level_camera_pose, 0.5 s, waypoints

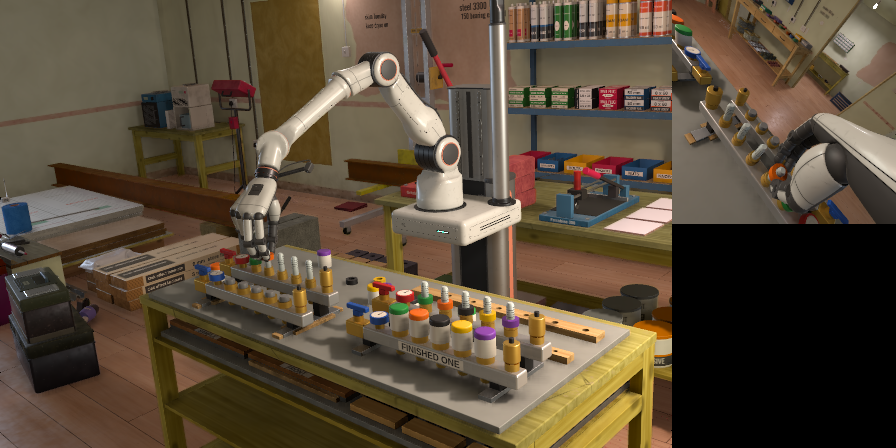R -234 583 1887, 1 100 0, -42 1 -91, 23, tips 21 43 176, 34 89 178, 9 86 178, -15 61 79, -31 60 72. Base. Camera 742, -2 27 96, 100 8 0
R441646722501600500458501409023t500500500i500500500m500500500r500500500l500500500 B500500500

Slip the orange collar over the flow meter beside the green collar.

R441651722500600500457500410008t501517496i499492498m500490496l501499501
